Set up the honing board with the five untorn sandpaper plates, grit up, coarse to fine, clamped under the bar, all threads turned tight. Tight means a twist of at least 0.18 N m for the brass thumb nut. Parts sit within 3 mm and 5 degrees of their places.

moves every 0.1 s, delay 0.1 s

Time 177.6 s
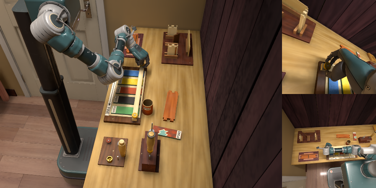C548 R500758549502600499594498465025t511528623i526570626m505566625r490542556l478542551e463710475

R499500501500478500500i498502499m502507500r500498506l501498505
R498499500500479500500t502497501i498500500m501504501l501499504
R498499500501479500500i499499500m501500501l501498504
R499500500501479500500r500500502l501498503
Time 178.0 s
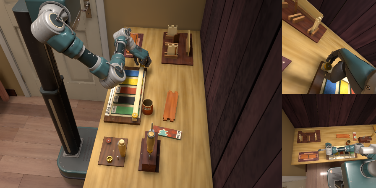C548 R500757549502600499600498491035t514522624i524572625m506573625r490540562l479540555e465709469

R499500500500479500500t501501500r500500502l501499503
R499500500500479500500r500500502
R499500500500480500500r500500502
R500500500500480500500r500500502l500501501
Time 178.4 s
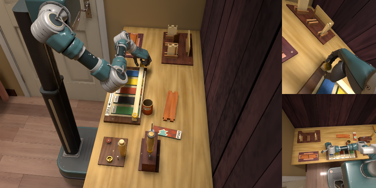C548 R500758549502600500597498523033t515523624i524571625m507571625r490540565l479538558e469705459

R500499501500480501500
R499500500500479501500e510486484
R499500500500479500500
R499500500501481500500
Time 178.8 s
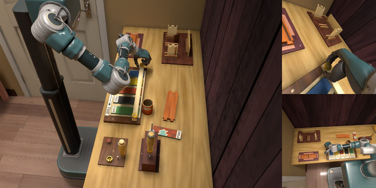C548 R500758549502600500586498550033t515523624i524571625m507571625r490540566l479539559e472700453

R499500501501488500500
hold
hold
hold
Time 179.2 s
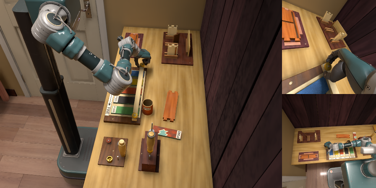C548 R500758549502600501581498559033t515523624i524571625m507571625r490540566l479539559e473698450

Rt500505500i500495500m500494500
Rt500511500i500489500m500489500
Rt500505499i499498500m500497499
Rt501515495i499494498m499493496r500500498l500500498
Rt503528489i498489495m499487493r500500497
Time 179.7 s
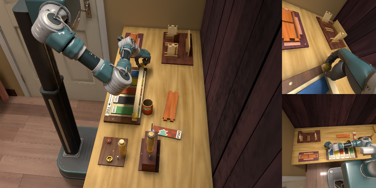C548 R500758549502600501581498559023t515528624i524566625m507567626r490540566l479539559e473698450

Rt504532486i498485494m499484492l501500497
Rt503529488i498486495m499484493r500500497
Rt502525491i498488497m499486495r500500497l501501498
Rt501528489i498486496m500484494l500500498
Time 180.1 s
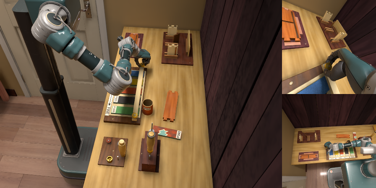C548 R500758549502600501581498559019t516531623i523565624m505565624r490540562l479539556e473698451

Rt501525490i498488496m500486495r500500497l500500498
Rl500500498
Rt501529488i498486495m500484493r500501497l500501498
R499499500500503500500t500528489m500485494l500501498
R499499500500510500500t500525490i499488496m500486494r500501498
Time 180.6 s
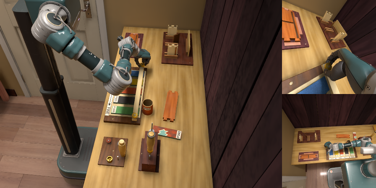C548 R500758549502600501581498559019t517531623i523564625m506565625r490540558l479540553e473699451

R499499500499516500500t500529488i498486495m499484493r500501498l500501499e495508510
R499499500499518500500t501527489i498487496m499485494l500501499
R500499499499519500500r500501499
R500499498500519499500t504530487i498487495m499482492r500502499
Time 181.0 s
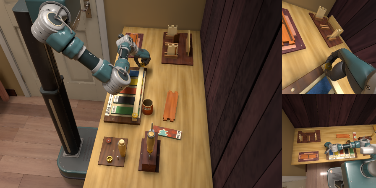C548 R500758549502600500590499544018t514531623i524563624m506566625r490541556l478541551e471701454

R500499498500519499500t506533485i498485495m499480491
R499499497499519500500t507534484m499479490
R499499497499519500500e495507516
R499500496499519500500t509532485i497488495
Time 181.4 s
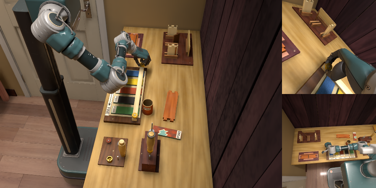C548 R500758550502600501598498520017t511532623i524561624m508567626r490543556l478542551e468706460

R499499496499519500500t510530487i497489496
R499499495499520500500t511528488i497490496m496479491
R498500495499520500500t512527489i498491497
R498500494499520500500t513526489
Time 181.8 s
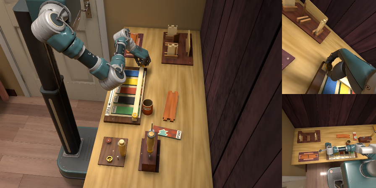C548 R500758550502600500600499495016t509533623i524560624m508569626r490543556l478542551e465709466

R497500494499520500500
R497500496499520500500t512525490i496489496m501481492e494503518
R497500496499520500500t512524490m501482492e495502519
R497500496499520500500t513523491m501482492e497501518
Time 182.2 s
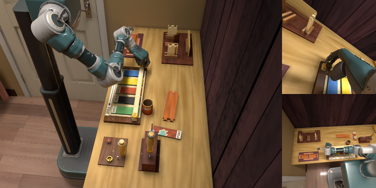C548 R500758550502600500595498470016t510533623i526563625m504567626r490543556l478542551e462711473

R497500496499516500500e499499514
R496500496499510500500i495488495e501498508
Re500499503
Rt515523491
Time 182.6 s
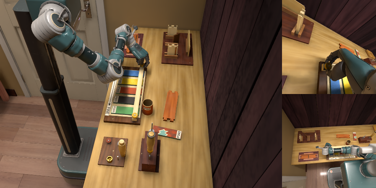C548 R500757550502600500588498452017t510533623i526563625m506568626r490543556l478542551e461711479

R497500498500501501500t513525490i496484494
Rt510528488i497480493
Rt506522491i497484495m500492496
R500500503t502507498i498494499m500499500
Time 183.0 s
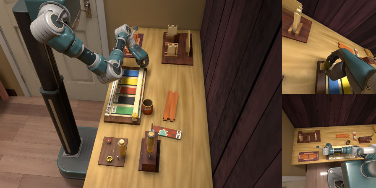C548 R500758548502600499587498451016t517533623i525567625m506560623r490543556l478542551e461711478

R501500503t499499500i499500500m500503501
R501500504t500498500i500501500m500503501
R501500504500499500500t500498500i500502500m501503500
R501500504500492500500t501498500i500502500m501504500
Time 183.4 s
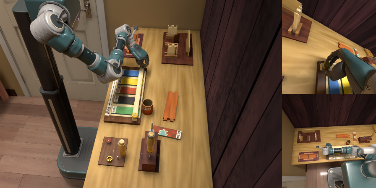C548 R500758548501600499587498450020t515530623i525569626m505562624r490543556l478542551e461711479

R501500504501484500500t501494500i499504499m501507500r500499501l500499501
R500500502501479500500t500493501i499502500m501506501r500499502
R499500500500479500500i499500500m500505501r500498506l501498505
R498500499500479500500m500502501r500499504l501499504e510493479
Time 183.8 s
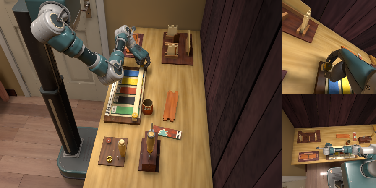C548 R500758549501600500594499466031t516525624i524572625m506570624r490542557l478541552e463710475

R498500500500479500500m500499500r500497504l501498504
R499500500500479500500m500499500r500498503l500500504
R499500500500480500500t500501500r500499503
R499500500500480500500l500500503
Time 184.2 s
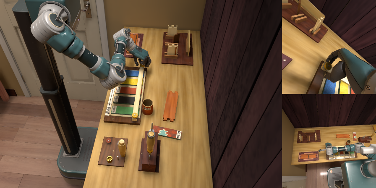C548 R500758549502600499600498495034t515522624i524571625m506571625r490539562l479539557e467708467

R499499500501480500500r500500502e510489481
R500499500501480501500r500500502
R500499500500479500500r500501501
R499500501500479500500r500501501
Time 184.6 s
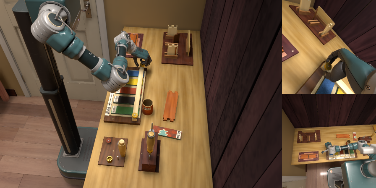C548 R500758549502600500597498523033t515523624i524571625m506571625r490539565l478539560e470704459

R499500501500480500500
R499500500500480501500e510485485
R499500500500481500500
R500499500501487500500
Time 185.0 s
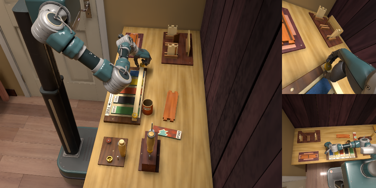C548 R500758549502600500587499550033t515523624i524571625m506571625r490540566l479539560e473699453

hold
hold
hold
hold
Rt500505500i500494500m500494500
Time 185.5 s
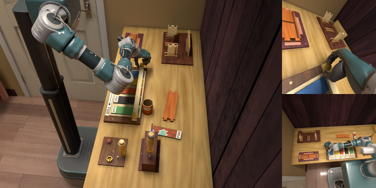C548 R500758549502600501580498560033t515523624i524571625m506571625r490540566l479539560e475697450

Rt500510500i500489500m500489500
Rt500510498i500495499m500496499r500500499l500501499
Rt502521493i499491497m499491496r500500497l501500498
Rt504533485i497485494m499485492l501500497
